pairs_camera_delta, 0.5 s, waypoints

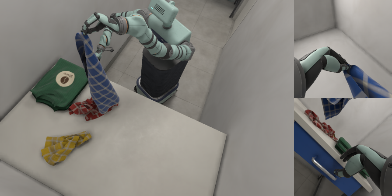R -405 -270 1296, -32 82 48, -28 40 -87, 36, tips 13 15 104, 18 63 105, 4 64 105. L -216 -231 568, -84 54 2, 20 27 94, 0, tips 13 -35 105, 17 -42 105, 4 -40 104. Base. Camera 1898, 10 -44 -89

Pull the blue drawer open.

R: position x=-6 y=+6 z=+22 rotation rx=-2.7 ry=-1.1 rz=+0.7 grip=-1 thumb thumb_x=+0 thumb_y=+0 thumb_z=+0 index index_x=+0 index_y=-1 index_z=+0 | L: position x=+0 y=+0 z=+0 rotation rx=+0.0 ry=-0.2 rz=+0.0 thumb thumb_x=+6 thumb_y=-38 thumb_z=-24 index index_x=-2 index_y=+22 index_z=-13 middle middle_x=+0 middle_y=+10 middle_z=-6
